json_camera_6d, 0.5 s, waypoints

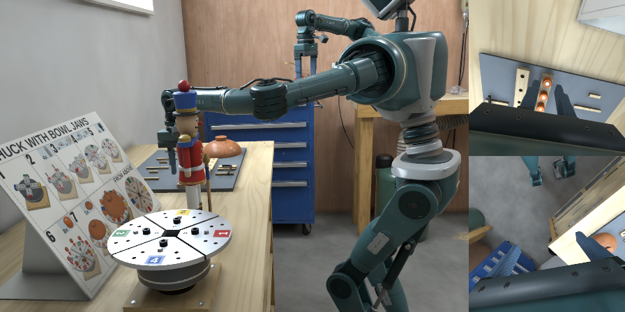R 278 -312 1547, 6 96 26, -60 24 -77, 110. L -157 41 1182, 5 96 26, -99 2 12, 33. Base. Camera 403, -6 -96 -26
{"right": {"position": [0.278, -0.312, 1.547], "rotation": [0.801, 0.112, -0.588, -0.596, 0.243, -0.766], "gripper": 0.110}, "left": {"position": [-0.157, 0.041, 1.182], "rotation": [-0.108, 0.269, -0.957, -0.993, 0.021, 0.118], "gripper": 0.033}, "base": [0.000, 0.000, 0.000]}

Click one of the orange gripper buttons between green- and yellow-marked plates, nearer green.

{"right": {"position": [0.279, -0.312, 1.547], "rotation": [0.801, 0.112, -0.588, -0.596, 0.242, -0.766], "gripper": 0.110}, "left": {"position": [-0.158, 0.064, 1.188], "rotation": [-0.109, 0.268, -0.957, -0.993, 0.020, 0.119], "gripper": 0.033}, "base": [0.000, 0.000, 0.000]}
